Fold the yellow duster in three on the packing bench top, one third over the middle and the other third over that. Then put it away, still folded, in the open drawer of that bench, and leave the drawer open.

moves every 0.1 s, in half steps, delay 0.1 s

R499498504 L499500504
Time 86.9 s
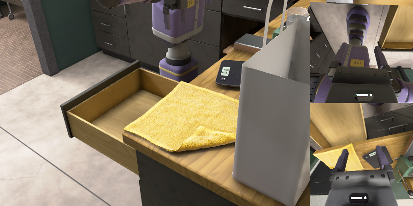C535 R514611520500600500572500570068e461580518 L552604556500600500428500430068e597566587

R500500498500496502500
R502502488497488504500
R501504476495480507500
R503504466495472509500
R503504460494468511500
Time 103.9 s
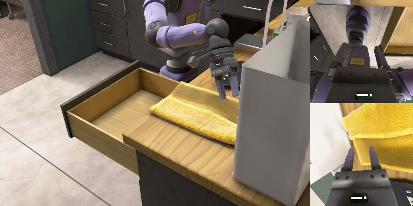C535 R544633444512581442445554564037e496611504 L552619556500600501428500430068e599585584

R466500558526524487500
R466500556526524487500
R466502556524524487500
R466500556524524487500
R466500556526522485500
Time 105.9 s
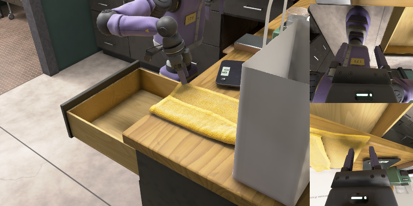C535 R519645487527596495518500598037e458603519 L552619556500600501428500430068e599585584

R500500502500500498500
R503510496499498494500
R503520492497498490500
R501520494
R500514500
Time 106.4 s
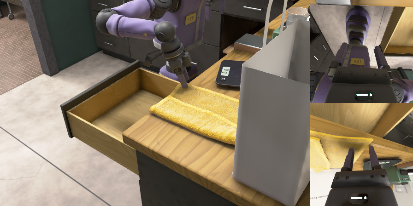C535 R520649485532595495517500599037e458603520 L552619556500600501428501430068e599585584

R499508504
hold
R500500502
R500500498500500500490
R499500496
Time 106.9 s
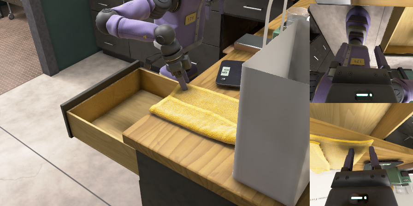C535 R520650485532595495517500599037e458603520 L552619557500600500428500430068e599585584

R499500496500500500490
R499500496500500500490
R499500494500500500490
R499500494500500500490
R499500496500500500492
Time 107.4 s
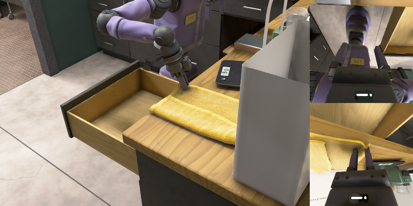C535 R519650483532595495517500599009e458604519 L552619556500600500428500430068e599585584

R498500498
R498500498500500500495
hold
hold
hold
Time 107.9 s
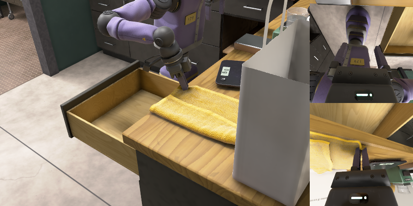C535 R519650482532594495516499599004e459604519 L552619556500600501428500430068e599585584

R501476478497512504500
R504450452497526506500
R511444429498532502500
R512446411497532496500
R499452405497532494500
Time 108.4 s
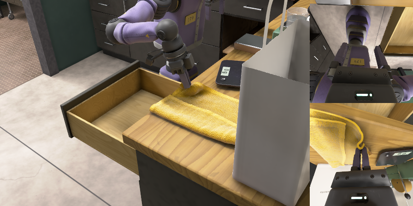C535 R521639466530595488537500593004e470611511 L552619556500600500428501430068e599585584

R478460408495534495500
R451466417495534495500
R429472426495534495500
R421476439494534497500
R427478456494530499500
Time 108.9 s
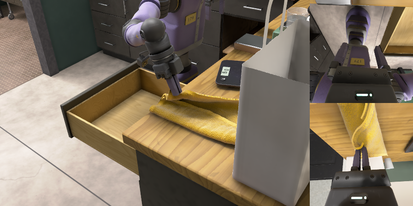C535 R507630443529593476563500577004e481606507 L552619556500600500428501430068e599585584

R453476490498520502500
R481474524503510506500
R499486552509502509500e468502510
R511506570513498512500e460512515
R507538568513496512500
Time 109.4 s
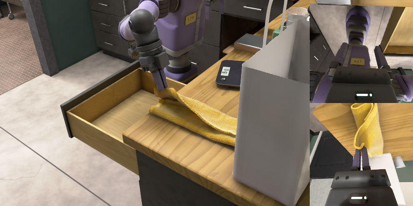C535 R502627450521595478570501572004e475605509 L552619556500600501428500430068e599585584

R499566552513496512500
R490570531513498512500
R486560512511500510500
R489544505507500507500
R492530503505500505500
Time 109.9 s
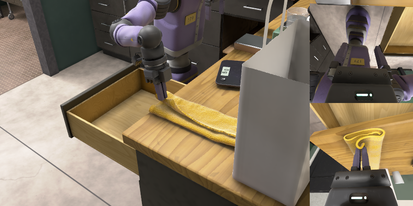C535 R500644456512599488568501573004e469609511 L552619556500600501428501430068e599585584

R494514503
R497504504
hold
hold
hold
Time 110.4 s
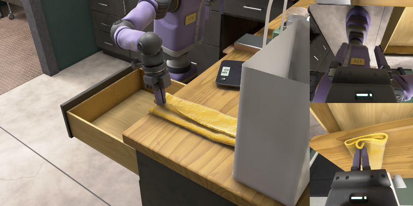C535 R499646456511599489568500573004e470610511 L552619556500600500428500430068e599585584

hold
R499498506
R499496508
hold
hold
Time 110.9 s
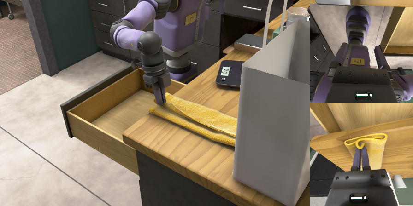C535 R499645456511599489568500573004e469610512 L552619556500600501428501430068e599585584

hold
R500498502500500500513
R498498500500502500530
R492496497
R491492495498500500523
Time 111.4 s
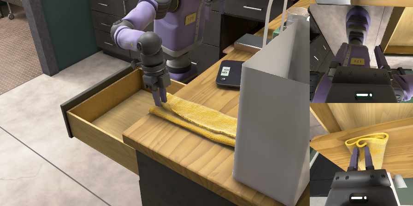C535 R499645455511599489569500573030e470610511 L552619556500600501428501430068e599585584

R495480495
R502468498500498500514
R516466502500496500500
R532472504500494502517
R542488504502490502500
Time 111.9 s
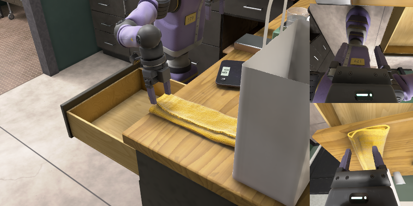C535 R501638454511599489566501575066e475608509 L552619556500600500428501430068e599585584

R546504500502490502500
R537516497500494500500
R525518497
R512512500
hold
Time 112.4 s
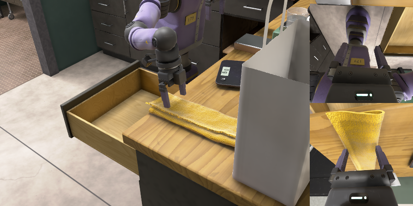C535 R510642452511599491563500578068e482610507 L552619556500600501428501430068e599585584

R499498506
hold
R499500506
R499512504500498500500
R499524504
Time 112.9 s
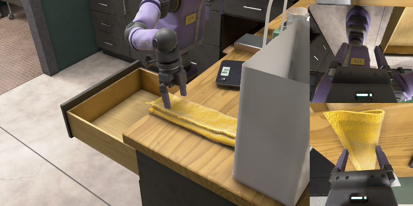C535 R510643452511599491562500578068e482610507 L552619556500600500428500430068e599585584

R499528506
R499526506
R499518506
R499508504500500500490
R499504506502500502490
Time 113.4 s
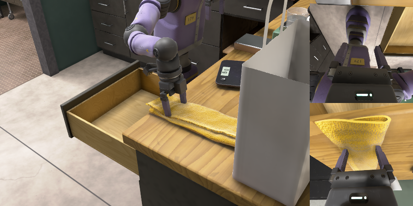C535 R510649452511599491562500579066e481613507 L552619557500600500428500430068e599585584

R499504506502500502490
R497502506500500500490
R497502506500500500490
R497504508500500500490
R497502508500500500490
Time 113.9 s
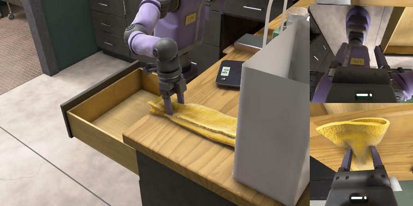C535 R510649453511599491562500579040e480613507 L552619556500600501428501430068e599585584

R497502508500500500490
R497502506500500500490
R495502505500500500490
R495502507502500500490
R497502508502500500490
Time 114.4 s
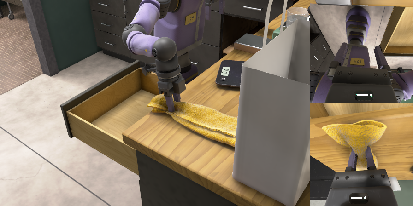C535 R509649453511599491562500579020e479613508 L552619556500600501428500430068e599585584

R497502506500500500490
R497504506500500500492
R499504506500500502492
R499504506500500502493
hold
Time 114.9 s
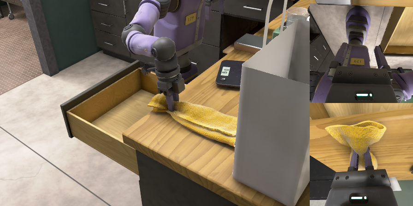C535 R509649454511599491562500579014e479613508 L552619556500600500428500430068e599585584

hold
hold
hold
hold
hold
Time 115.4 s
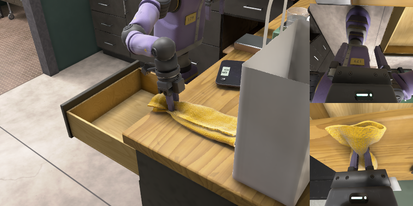C535 R509649454511599491562500579014e479613508 L552619556500600501428500430068e599585584

R499498504 L499494504
R499484504e512490498 L499482504e500486502
R499468506500500500500e514480500 L499466504e498472502
R499454506e516468500 L499454506e496462503
R499450506e516466498 L499452506e496460503
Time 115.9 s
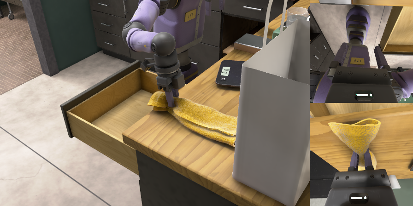C535 R508642453511599491562500579013e480608508 L552612557500600501428501430068e598579585

R501458506e516470498 L499460504e496468501
R501464506e514470500 L500464502e496470499
R501464504e514468500 L500464502e498468500
R499462504e514466500 L499466504e498468502
R499464506e514468500 L501468504e498470502
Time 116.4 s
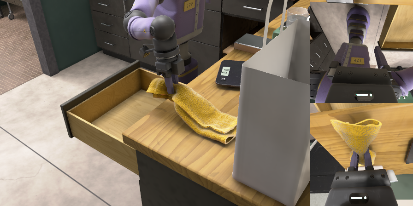C535 R508632453511599491562500579013e482599508 L552602557500600501428501430068e597569586

R499464506e514468500 L502466502e498470500
R499466506e516468500 L500464502e496470499
R501472504e516470502 L499470504e498472498
R499486506e514482500 Le500486498
R499496506
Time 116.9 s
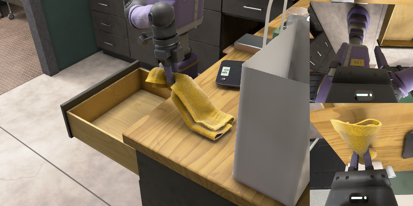C535 R508624454511599491562500579013e484592509 L552594556500600501428501430068e597561586

hold
hold
hold
hold
Re517506496 L499498504
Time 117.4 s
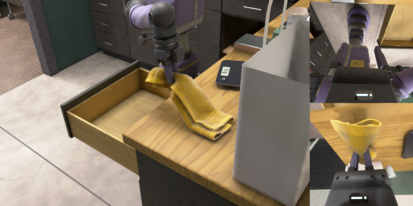C535 R508625453511599491562500579013e484592509 L552594556500600501428501430068e597561586

Re529516498
R501498506e534518499
Re538516499
Re540514499
Re540510501
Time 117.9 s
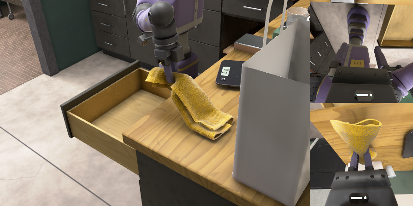C535 R508624453511599491562500579013e492597509 L552594556500600501428501430068e597561586

Re540504501
Re540500501
Re540496499
Re540492499
Re540488501
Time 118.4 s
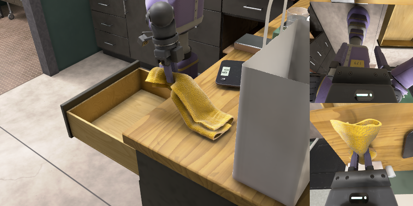C535 R508625454511599492562499579013e502599510 L552594556500600501428501430068e597561586

Re538484501
Re536480501
Re534478501
Re530474500
Re528470500
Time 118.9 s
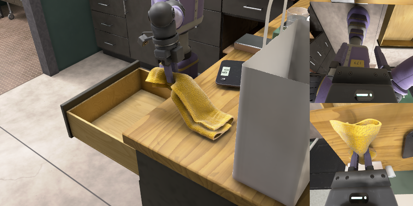C535 R509625454511599492562499579013e512594511 L552594556500600501428501430068e597561586

Re526466501
Re522464501
R495484505500504502500e514462500
R489460507500514502500
R483438508500522500500
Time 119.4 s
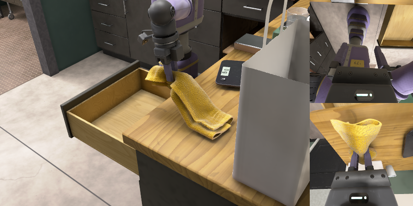C535 R508621454510599491565500576013e518585511 L552594556500600501428501430068e597561586

R479424509500530500500
R474422511500534500500
R470434514500534502500e490458497
R466450516502536502500e492460499
R466462516504536503500e486462498
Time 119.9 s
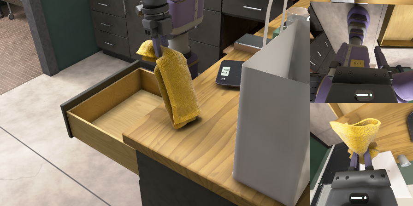C535 R500603456507599489585500552013e516574511 L552594556500600501428501430068e597561586

R464470515504534503500e486470500
R464472515502536502500e486474498
R461476517502536500500e486476500
R459484519504534501500e484478500
R459492519504534501500e482486498
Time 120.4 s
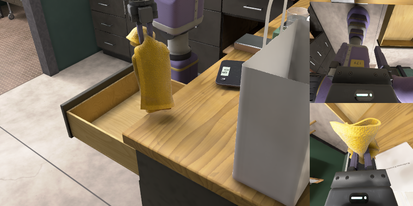C535 R490596459503600491597500522013e513567511 L552594556500600501428501430068e597561586

R457498519504536501500e479498493
R455502518504536501500e479508493
R455502520504536501500
R455504520504534501500
R455508520504534501500
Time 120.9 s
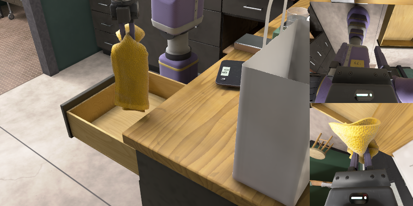C535 R477597463500600495599499489013e508567509 L552594556500600501428501430068e597561586

R455518518504536501500
R453532518504536501500
R453540520504534501500
R455544520502534498500
R457548519502534498500
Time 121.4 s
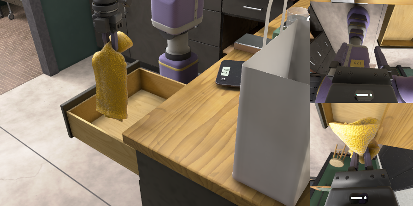C535 R464606467500600498591500458013e502573507 L552594556500600501428500430068e597561586

R461554517502532500500
R472566514502526500500
R485582508502518500500
R495592505500512500500
R499592504500508500500
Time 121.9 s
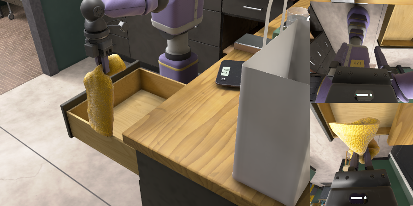C535 R458628469500600500580500440013e499584507 L552594556500600500428500430068e597561586

R501586504500508500500
R501576504498508500500
R508564513500506498500e503528506
R524552533504502497500e525522507
R536544547507500495500
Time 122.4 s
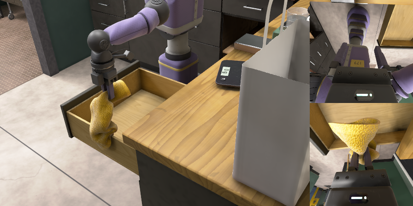C535 R460649472501600502577500436013e501594509 L552594556500600501428501430068e597561586

R542542550509502493500
R542542552509502493500
R540544552509500493500
R540544550509500493500
R540542550509502493500
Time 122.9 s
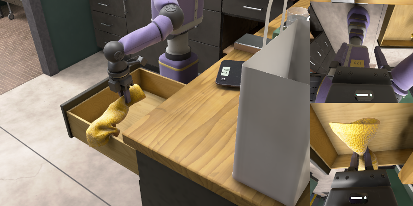C535 R471662485507599509577500437013e512601513 L552594556500600501428501430068e597561586

R540542550507502493500
R540544552507500493500
R540544550509500493500
R540542550509502493500e522514517
R538544547507502493500
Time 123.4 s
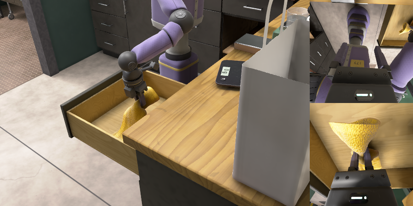C535 R482675499514598517577500436013e519607518 L552594556500600501428501430068e597561586

R536548547507502493500
R535548543507500495500
R531546538507500495500
R526540532505502495500
R519532525504502497500
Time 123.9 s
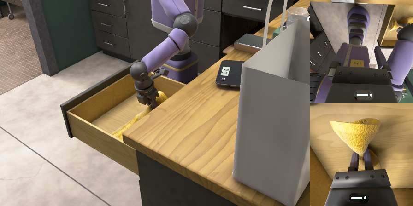C535 R491688509519596523577500436013e522613524 L552594556500600500428500430068e597561586

R512520518
R505508511
R501500504
hold
hold
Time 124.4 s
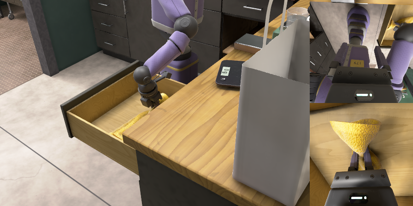C535 R493691511519595524577500436013e522614525 L552594556500600501428501430068e597561586

hold
hold
hold
R500498502500500500511
R500498502500500500533
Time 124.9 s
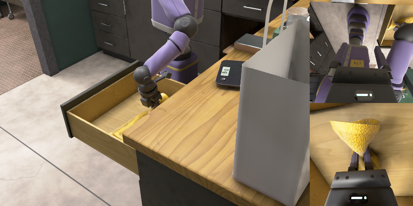C535 R493691511519595524577500436013e522614525 L552594556500600501428500430068e597561586

R499496504
R499496504500502500540
R502496502500502500536
R502496502
R500494502
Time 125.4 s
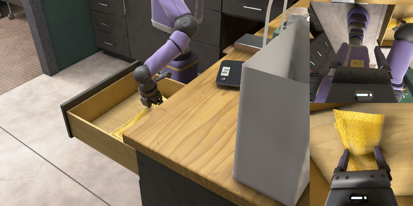C535 R493690511519595524577501436068e523614525 L552594556500600501428501430068e597561586

R500492502
R499476504
R500454502
R495430495496498501500
R487414488493500505500e524452485
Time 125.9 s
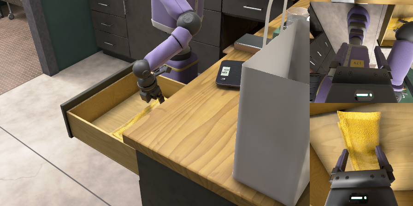C535 R492680511519596523577500436068e526609524 L552594556500600501428501430068e597561586

R482410482491500507500e520448485
R479412477491500509500
R481418477491500509500
R483428480491500507500
R484442484491500507500
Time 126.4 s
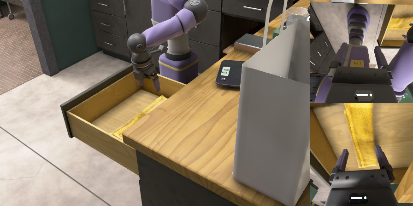C535 R487658504512598514577500436068e530597521 L552594556500600501428501430068e597561586

R487454488493500505500
R493474495
hold
R500498502500500502500
hold
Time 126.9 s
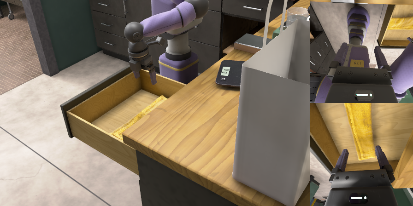C535 R486652502509599511577500436068e531594520 L552594556500600501428501430068e597561586

hold
hold
hold
hold
hold
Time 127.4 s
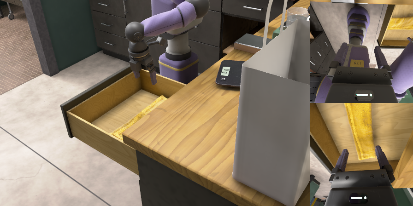C535 R486652502509599511577500436068e531594520 L552594556500600501428501430068e597561586

hold
hold
hold
hold
hold
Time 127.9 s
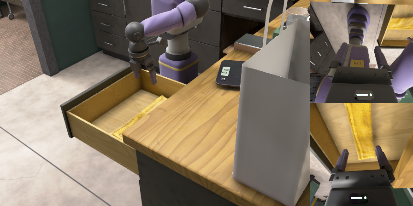C535 R486652502509599511577500436068e531594520 L552594556500600501428501430068e597561586

hold
hold
hold
hold
hold
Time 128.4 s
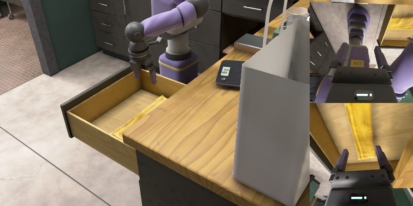C535 R486652502509599511577500436068e531594520 L552594556500600501428501430068e597561586

done
